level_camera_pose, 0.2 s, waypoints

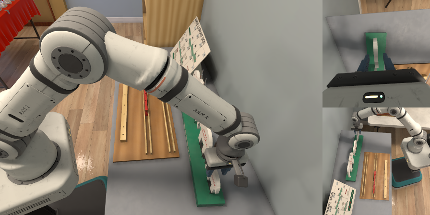R 196 574 257, 0 100 0, -99 0 -14, 40. Base. Camera 732, 2 73 68, 100 -3 0
R549644314500600500401500486040 B500500500

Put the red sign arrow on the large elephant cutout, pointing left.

R545637317500600500401500486040
